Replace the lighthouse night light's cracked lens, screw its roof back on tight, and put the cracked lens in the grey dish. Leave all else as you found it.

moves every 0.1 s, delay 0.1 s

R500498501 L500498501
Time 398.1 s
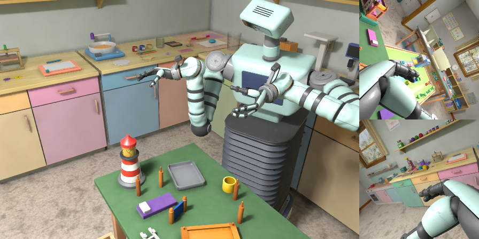C530 R466614530423534446442501582080t513490603i518589604m503590605e525672541 L542599459401489500504462593081t513510603i518411604m503411605e642609440

R501496502 L501496502
R501490502e508492500 L502490503e503488503
R502483502499500501500e513484503 L502482503499500500500e506477506
R503476503e512478506 L502476504499500501500e508470508
R502474503e510474503 L502473503e507469508
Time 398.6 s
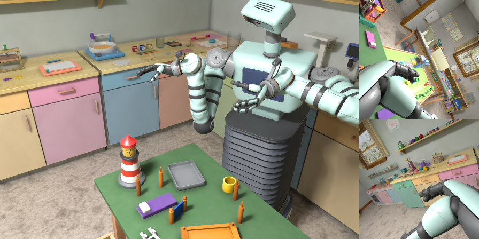C530 R467609531423533445442501582080t513490603i518589604m503590605e528668540 L543594460401489500504463593081t513510603i518411604m503411605e644604441

R500475502e507474504 L500474501e506471508
R499479501e506478507 L499479501e505475507
R499480500e505479508 L500480500e505477507
R500479500e505479508 L500480501e505477507
R501479501e505478508 L500479501e504476507
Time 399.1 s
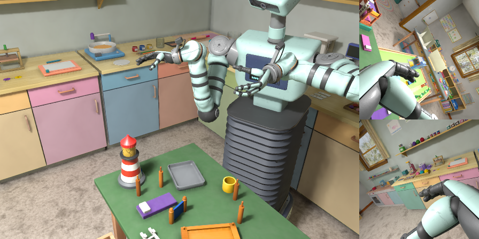C530 R466595531423533445442501582080t513490603i518589604m503590605e534652543 L543580460401488500504463593081t513510603i518411604m503411605e648585446

R501479502e505479508 L500479501e504476506
R500480501e505479507 L501480501e504477506
R500481500e505479507 L500481501e504478506
R500481500e504479506 L500481501e503478506
R500480501e504479505 L500481500e503478505
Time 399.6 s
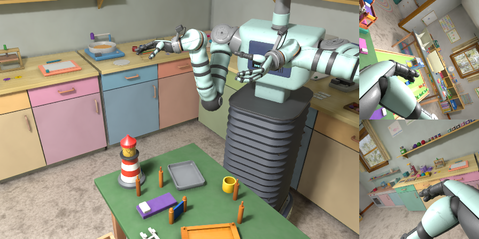C530 R467584531423533445442501582080t513490603i518589604m503590605e537640546 L543569460401488500504463593081t513510603i518411604m503411605e650572449

R500481501e505479505 L500481500e503478505
R500482501500500499500e505479505 L500482501500500499500e502477505
R500485501e506481508 L500485501e502479505
R500491500e507487508 L499491500e501485503
R500497500e505495504
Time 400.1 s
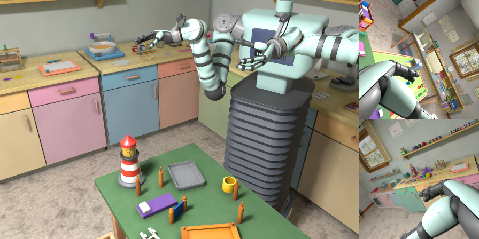C530 R466576531423534445442502582080t513490603i518589604m503590605e540630549 L542562460401489500504463593081t513510603i518411604m503411605e651561452

Re501500499
hold
hold
L501497502500500500500
B500499501
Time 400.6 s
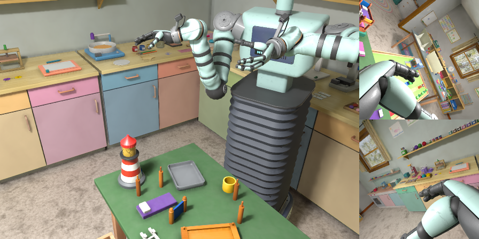C530 R466577530423534445442501582080t513490603i518589604m503590605e541630549 L542562459401490500504462593081t513510603i518411604m503411605e651561452

B500494503
B500486508
B500477513
B499469518
B499461522
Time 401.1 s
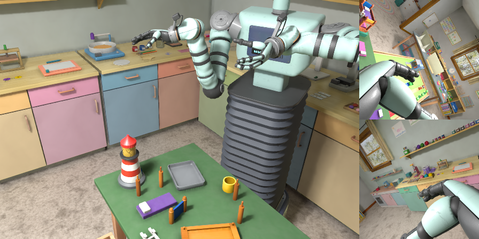C530 R461577530425534443439501579080t513490603i518589604m503590605e533630552 L540562462401489496500462593081t513510603i518411604m503411605e648561459

R498499504500500500500 B500453526
B501447530
B501442533
B500438536
B500434538
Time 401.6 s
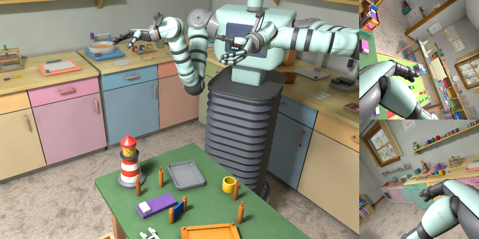C530 R442577530433534434430501572080t513490603i518589604m503590605e512630560 L528562471402489484489462592081t513510603i518411604m503411605e636561481

B501432538
B501431539
B501431539
B501432539
B501435537
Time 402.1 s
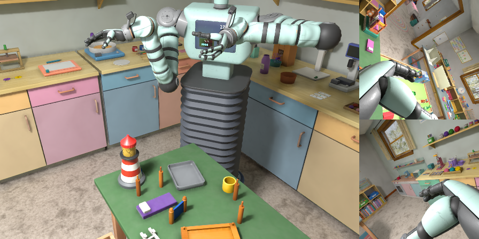C530 R417577526443534425420501561080t513490603i518589604m503590605e483630566 L511562481405490470476463589081t513510603i518411604m503411605e618561506

B500438535
B500443532
B500449529
B500456525
B500462522
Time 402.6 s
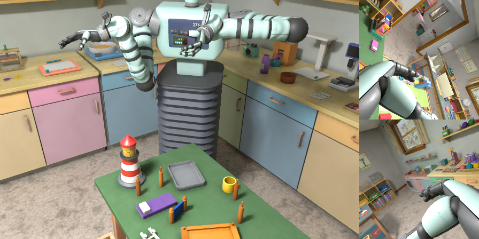C530 R400577521452534419414501552080t513490603i518589604m503590605e463630568 L498562487409490460466463586081t513510603i518411604m503411605e603561522

B500470517
B500479512
B500488507
B501494504
B504492507
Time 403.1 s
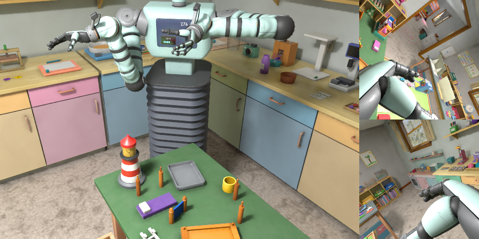C530 R393577518456534417412501547080t513490603i518589604m503590605e451630567 L493562488411490455462463584081t513510603i518411604m503411605e594561530

B509483517
B516472527
B522462536
B526454543
B529449549
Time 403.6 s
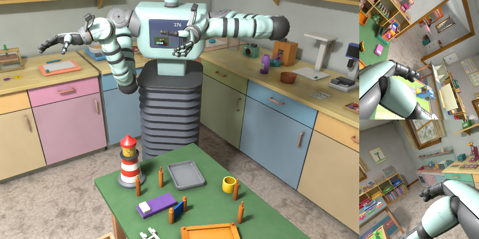C530 R389576502464534413408501539080t513490603i518589604m503590605e442630559 L491562482416489447454463581081t513510603i518411604m503411605e587561532

B532447552
B532447553
B531448551
B528452547
B525458541
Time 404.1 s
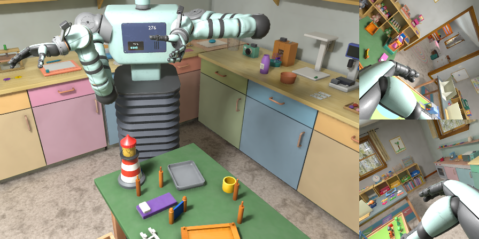C530 R382577465483534408402501518080t513490603i518589604m503590605e423630530 L486562467429490430438462569081t513510603i518411604m503411605e570561538

B520466533
B514475523
B507486513
hold
hold
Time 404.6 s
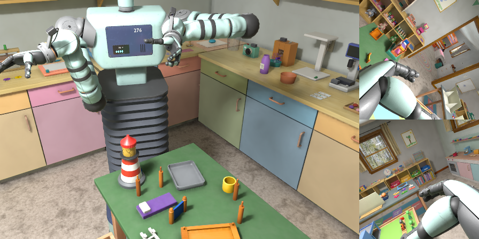C530 R381577451490534407401501511080t513490603i518589604m503590605e418630520 L485562461434490425433463564081t513510603i518411604m503411605e564561539

hold
hold
hold
hold
hold
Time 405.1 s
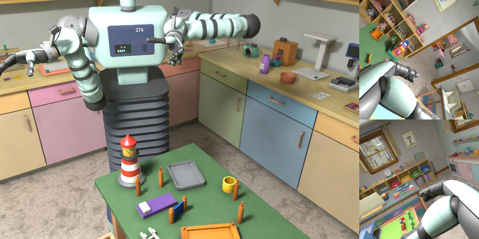C530 R382577451490534407401501511080t513490603i518589604m503590605e417630520 L486562462434490425433462564081t513510603i518411604m503411605e564561539

hold
hold
hold
hold
L499501499501500503500
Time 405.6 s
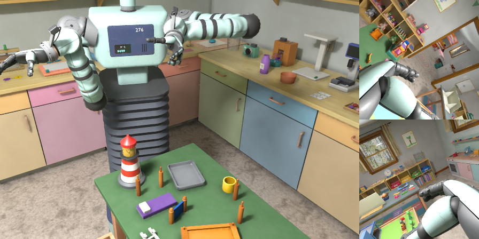C530 R382577452490534406401501511080t513490603i518589604m503590605e417630520 L486562462434489425433463564081t513510603i518411604m503411605e564561539

L500505498504499509500
L501509497506498517500
L502514496509498524500e499511498
L504519495512497530500e500514499
L505525494515494537500e499519498
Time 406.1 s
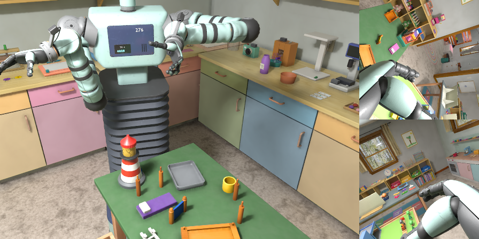C530 R382577452490534407401501511080t513490603i518589604m503590605e417630520 L488568459443478421450432554081t513510603i518411604m503411605e564566538

L505531493518492543500e500523499
L506536494520490548500e500526501
L506542496523486552500e500530502
L505547498526483556500e498531502
L504552501528480560500e498533505
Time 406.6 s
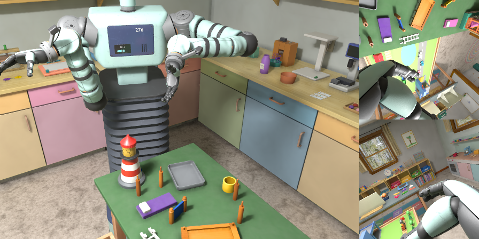C530 R382577452490534407401501511080t513490603i518589604m503590605e417630520 L493591455488480403527405516081t513510603i518411604m503411605e563581538

L502554504530477561500e497535508
L498555508533474562500e496535510
L495554513535471562500e496535512
L492552516536469562500e495535514
L490547517537468561500e495534516
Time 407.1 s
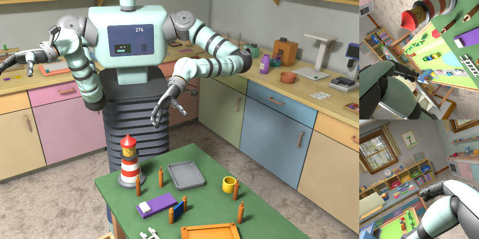C530 R382577452490534407401501511080t513490603i518589604m503590605e417630520 L493620460522545413596473510081t513510603i518411604m503411605e562597543

L488541518537468558500e494532518
L488536517537468555500e493531519
L489530516536468552500e493528520
L490524514534469549500e493525520
L492519511532472545500e493523519
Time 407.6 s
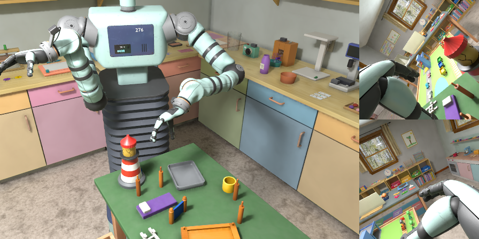C530 R382577452490534407401501511080t513490603i518589604m503590605e417630520 L485644471471592474550537578081t513510603i518411604m503411605e557617555

L495516509529474540500e493520518
L498513507525477535500e493517517
L500509505521481530500e493514515
L501507504518484524500e494511512
L500506503514488518500e496508509
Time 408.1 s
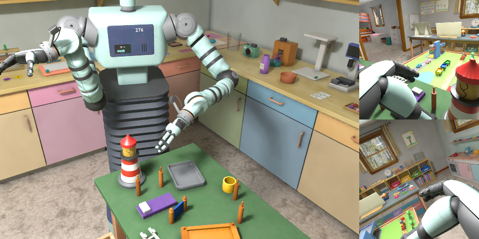C530 R382577452490534407401501511080t513490603i518589604m503590605e417630520 L483650474427568490499513599081t513510603i518411604m503411605e555625563

L500504502509492512500e497505506
L500501501504496506500e498503503
hold
hold
hold
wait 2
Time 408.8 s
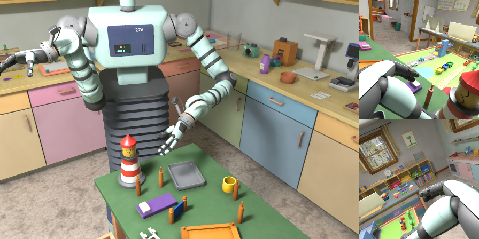C530 R382577452490534407401501511080t513490603i518589604m503590605e417630520 L483652475419557490488500599081t513510603i518411604m503411605e553628566

L499497502
hold
hold
R499508497495494502500e466517506
R500517494490487504500e429531514
R500521493489484504500e412528520
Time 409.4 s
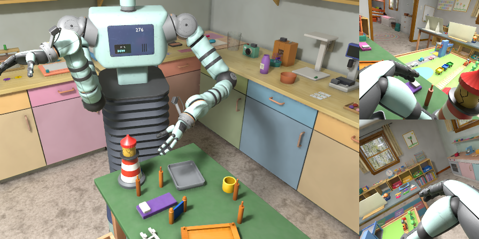C530 R383578451493531405400500508080t513490603i518589604m503590605e412633521 L483651475419557490488500599081t513510603i518411604m503411605e553628566

R500522493490484504500e417518526
R501522493490484505500
R503522493490483505500
R503521492490483504500
R503521492490483504500e454495530
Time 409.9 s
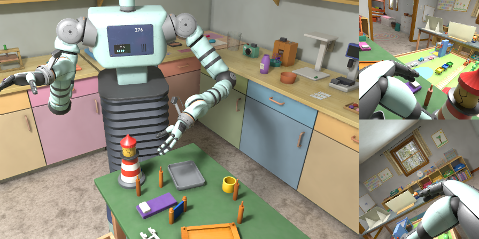C530 R384591446522511403403488477080t513490603i518589604m503590605e368642539 L482651475419557490488500599081t513510603i518411604m503411605e553628566

R502521492489484504500e461493527
R501522492489484504500e472495523
R502521491489483504500e483497519
R502519492490485504500
R502512496494491503500
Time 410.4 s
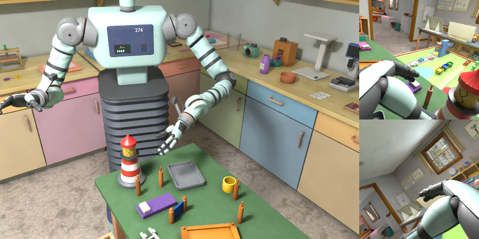C530 R387602441549495413415474454080t513490603i518589604m503590605e355640550 L482651475419557490488500599081t513510603i518411604m503411605e553628566

R501504500498496501500
L500498501
hold
hold
hold
R500497502
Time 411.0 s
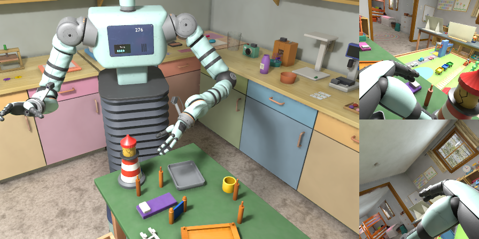C530 R387605440554493416419471450080t513490603i518589604m503590605e355640551 L482651475419557490488500599081t513510603i518411604m503411605e553628566

R500496502
hold
hold
hold
R502497501
R510492501497497502500
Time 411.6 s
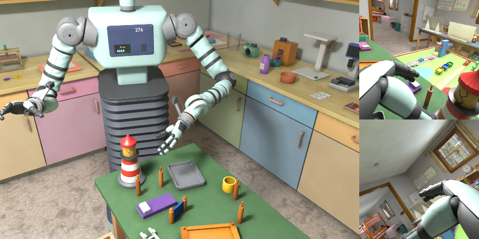C530 R387604440554493416419471450080t513490603i518589604m503590605e354640551 L482651475419557490488500599081t513510603i518411604m503411605e553628566

R525484501493491504500
R542475503489484506500
R559469508485478509500
R574466515482471512500
R586469526481465516500
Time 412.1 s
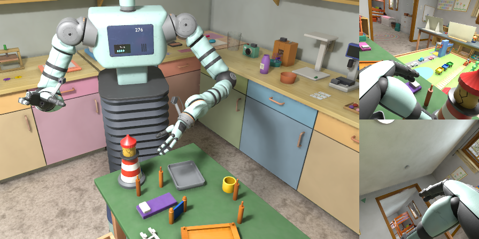C530 R415591444580486442444448436080t513490603i518589604m503590605e357638541 L482651475419557490488500599081t513510603i518411604m503411605e553628566

R592478538481462522500
R591491548482460527500e505482459
R583507554484459533500e509480459
R570525553487462540500e510477459
R552540547488468545500e509474460
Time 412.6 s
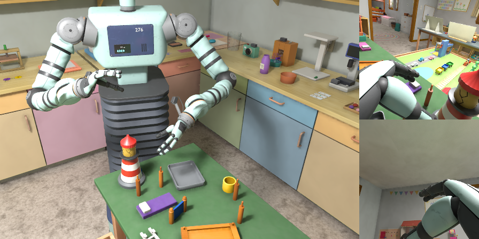C530 R458590468598521503519421442080t513490603i518589604m503590605e360631524 L482651475419557490488500599081t513510603i518411604m503411605e553628566

R532550535489475547500e509472462
R513552521489482548500e508470465
R497548506488490547500e508469468
R486539494487496543500e508470473
R481528487488501537500e508474478
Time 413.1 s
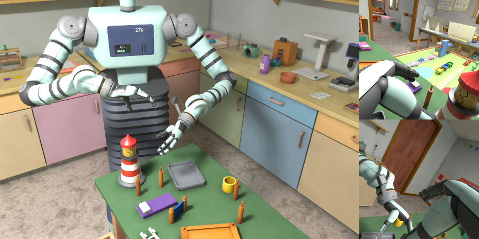C530 R465621479535592516592469474080t513490603i518589604m503590605e365614502 L483651475419557490488500599081t513510603i518411604m503411605e553628566

R480518484489503530500e506478483
R482511485490504522500e505483487
R487504489493503514500e503488492
R494501495496501507500
R498499499
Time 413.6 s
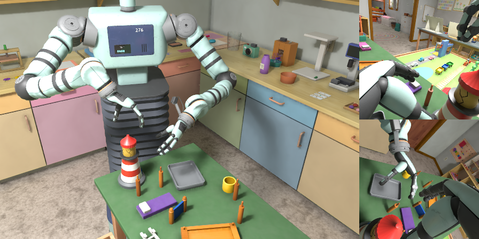C530 R457627472501600501596499472080t513490603i518589604m503590605e367607497 L483651475419557490488500599081t513510603i518411604m503411605e553628566

hold
hold
R499498501500508500500t500502501i500498501m500498500 L489506500t500498501i500502501m500502500
R498498501500518500500t500507501i500493501m500492500 L478513498t500495501i500505501m500505500
R498499502500528500500t500511501i500489501m500488500 L470518498500499500500t500496501m500505500
R498499502500537500500t500506502i500496501m500496500e508502498 L467520498t500494501i500503501m500501500
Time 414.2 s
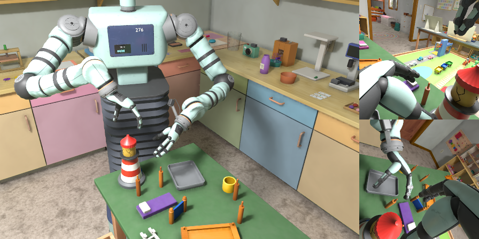C530 R456628472500600500591500459080t513492604i518586605m503587605e367606497 L478654474419557490488500599081t513508604i518414605m503413605e549630565

R499499501500542500500t500520501i500488501m500493500 L469519498t500483502i500509502m500504501
R500498501500543500500t500502500i500497500m500497500 L472517498t499500500i500501500m500501500
R501498501500542500500t500497498i500500499 L476515498t500504499
R501500501500540500500t500494499e529497492 L480513498
R501506501499530500500t501514500i500491500m500493500 L483510499
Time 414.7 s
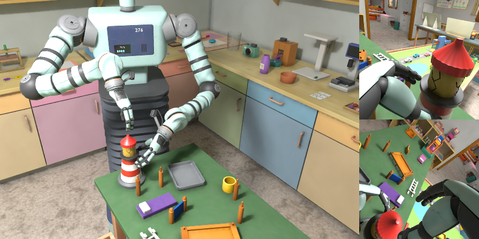C530 R456628472500600501532501405062t513502605i518577606m503577605e378605493 L461666472419557489487500599073t513503605i518418606m503416605e532639563

R500513502499518501500t500500499i500499500m500499500 L487507500
R499519502500514501500t500509500i500494500m500497500 L492503500t500501500
R500522501500515500500t499493499i500505499m500504500
R500522501500515500500m500503500
R500521502500514500500
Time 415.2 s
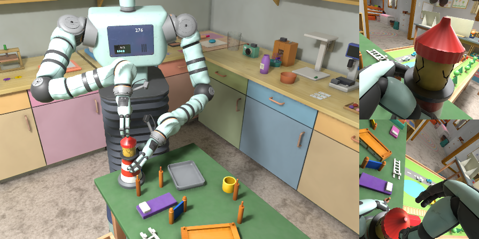C530 R456637472500600500496500400055t513507605i518574605m503576605e384609494 L456669472419557489487500599076t513505604i518417606m503416605e528640562

R500518502500512500500
R500515501500510500500
R499511501500508500500
R500508502500506500500
R500504502
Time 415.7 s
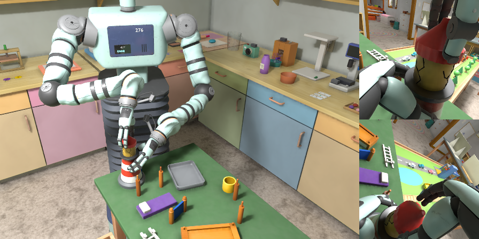C530 R456646472500600500477500403062t512502604i518577605m503577605e387613496 L456669472419557489487500599076t513505604i518417606m503416605e528640562

R500500501500501500500
hold
hold
R499498501500499500500t501503500i500496500m500497500 Lt500497500i500502500m500503500
R499498501500497500500t501509500i500494500m500492500 Lt500491500i500508500m500508500
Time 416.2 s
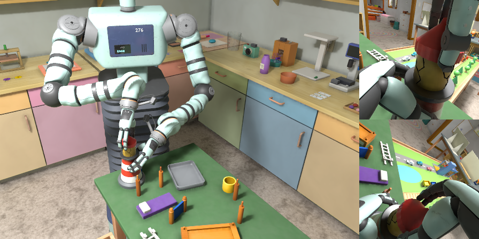C530 R456647472500600500474500403062t512502604i518577605m503577605e388613497 L456669472419557489487500599076t513505604i518417606m503416605e528640562

R500498501500496500500t500505500i500494500m500489500 Lt500488500i500511500m500512500
R500499501500497500500t500501500i500494500m500495500 L500499502t500489500i500510500m500512500
R500499500500497500500i500499500m500500499 Lt500497500i499500500m500501500
R500498501500496500500t501518499i500490500m500495499 Lt501481499i499509500m500505499
R500498502499496500500t502535493i499480497m500490498 Lt502464494i499521498m500511498
